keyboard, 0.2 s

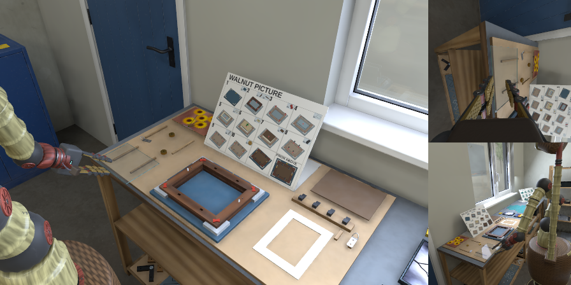R -405 758 928, 51 64 57, 43 -77 47, 30. Camera 1597, -1 58 81, 100 2 0

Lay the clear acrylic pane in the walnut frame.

> a1 f4 s1
